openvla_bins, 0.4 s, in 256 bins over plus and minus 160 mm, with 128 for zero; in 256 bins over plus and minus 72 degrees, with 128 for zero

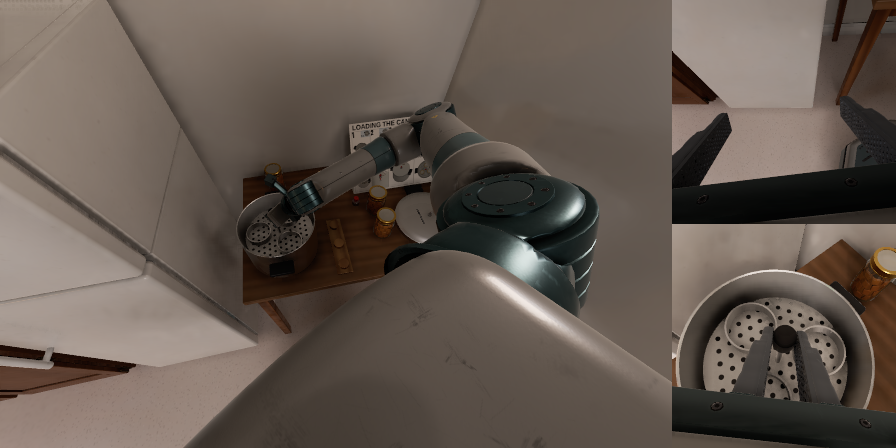R -205 -34 813, -51 11 85, 60 -66 45, 25. L -451 522 510, -24 -10 97, 94 -29 20, 128. Base. Head -44 56. Camera 1635, 0 -56 -83

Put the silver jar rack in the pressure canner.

128 137 141 128 127 128 30 128 128 128 128 128 128 255 128 128 128 128 128
